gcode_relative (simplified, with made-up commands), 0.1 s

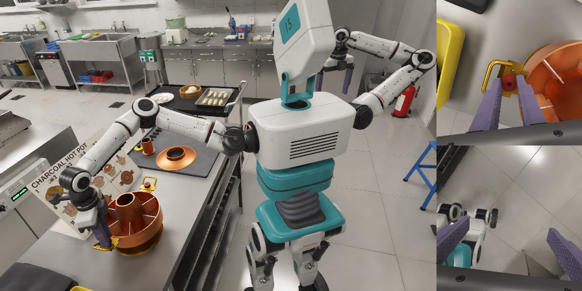R 299 -309 329, 0 0 -100, 0 -100 0, 128. L -59 717 154, 0 0 -100, 100 -5 0, 25. Base. Camera -675 431 859, 81 -15 -57, -24 -97 -8

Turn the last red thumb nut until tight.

T2 G91 G1 X0.0 Y0.0 Z0.0 A0.1 B0.0 C-11.9 S0.4
